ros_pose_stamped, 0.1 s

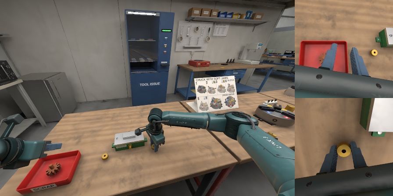R 457 -129 19, 1 0 -100, 97 25 0, 29. L 437 285 166, 65 -14 -75, -21 -98 0, 30. Base. Camera 119 -19 505, 87 -18 -46, -21 -98 0
right_pose: {position: {x: 0.4567, y: -0.1292, z: 0.0190}, orientation: {x: 0.611, y: 0.792, z: 0.001, w: 0.002}}
right_gripper: {position: 0.0290}
left_pose: {position: {x: 0.4374, y: 0.2845, z: 0.1664}, orientation: {x: 0.930, y: -0.100, z: 0.353, w: 0.037}}
left_gripper: {position: 0.0300}
base: {forward: 0.0000, left: 0.0000, turn_left: 0.000}

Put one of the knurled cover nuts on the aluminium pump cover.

right_pose: {position: {x: 0.4568, y: -0.1292, z: 0.0397}, orientation: {x: 0.550, y: 0.835, z: 0.002, w: 0.002}}
right_gripper: {position: 0.0000}
left_pose: {position: {x: 0.4374, y: 0.2848, z: 0.1662}, orientation: {x: 0.929, y: -0.100, z: 0.353, w: 0.037}}
base: {forward: -0.0002, left: 0.0000, turn_left: 0.000}
